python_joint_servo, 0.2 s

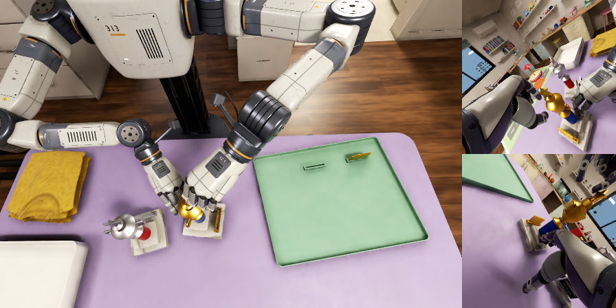R joints 78 18 -97 111 -153 65 -115, 504 96 40, 27 4 -96, 72 65 23, 96, tips 15 -12 123, 21 107 124, 4 107 125, -13 107 122, -28 104 102. L joints 105 67 -99 110 105 -36 -10, 563 195 217, 23 -25 -94, -63 70 -34, 18, tips 15 -22 124, 16 -67 125, 7 -44 74, -10 -40 66, -21 -39 60. Torso joints 591. Base. Camera 702 288 700, -44 -5 -89, 0 100 -6
right.servo_j([1.361, 0.310, -1.686, 1.934, -2.676, 1.126, -2.014])
right.gripper.move(0.096)
right.move_thumb(0.015, -0.012, 0.123)
right.move_index(0.021, 0.107, 0.124)
right.move_middle(0.004, 0.107, 0.125)
right.move_ring(-0.013, 0.107, 0.122)
right.move_little(-0.028, 0.104, 0.102)
left.servo_j([1.831, 1.165, -1.726, 1.915, 1.836, -0.631, -0.167])
left.gripper.move(0.018)
left.move_thumb(0.015, -0.022, 0.124)
left.move_index(0.016, -0.067, 0.125)
left.move_middle(0.007, -0.044, 0.074)
left.move_ring(-0.010, -0.040, 0.066)
left.move_little(-0.021, -0.039, 0.060)
torso.move(0.591)
base.move(0.000, 0.000, 0.000)

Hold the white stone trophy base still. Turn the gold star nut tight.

right.servo_j([1.366, 0.305, -1.688, 1.921, -2.642, 1.124, -2.029])
right.move_index(0.021, 0.105, 0.125)
right.move_middle(0.005, 0.103, 0.126)
left.servo_j([1.889, 1.088, -1.788, 1.875, 1.827, -0.629, -0.119])
left.gripper.move(0.019)
left.move_thumb(0.015, -0.023, 0.124)
left.move_index(0.015, -0.069, 0.125)
left.move_ring(-0.010, -0.040, 0.065)
torso.move(0.588)
